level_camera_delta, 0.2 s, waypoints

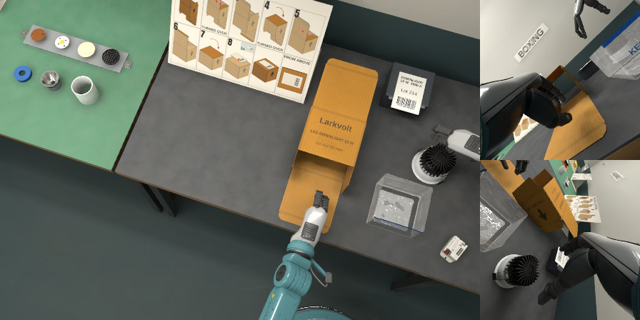R 519 1104 408, 21 93 31, -83 0 56, 96, tips 15 -9 124, 21 103 125, 4 103 125. L 199 1231 291, 21 74 63, -24 67 -70, 26, tips 15 -26 124, 21 -67 125, 4 -67 125. Base. Camera 2102, 0 95 32, 100 0 0

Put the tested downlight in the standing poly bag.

R500539502t500500500i500500500m500500500 L500500500500500500499t500500500i500499500m500501500 B500500500
